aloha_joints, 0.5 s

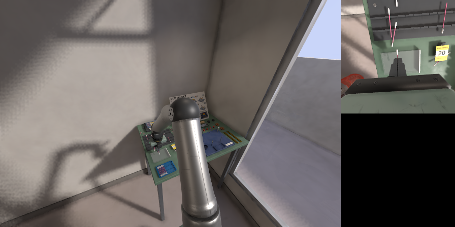R joints 15 35 14 106 -14 34 6, 567 -36 51, 11 0 -99, 1 -100 0, 1. Torso joints 535. Base. Camera 14 113 718, 77 -35 -53, -41 -91 0
[0.264, 0.616, 0.245, 1.850, -0.236, 0.595, 0.108, 0.01, 0.535, 0.000, 0.000, 0.000]

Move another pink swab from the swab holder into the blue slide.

[0.316, 0.446, 0.240, 2.196, -0.232, 0.423, 0.083, 0.00, 0.535, 0.000, 0.000, 0.000]
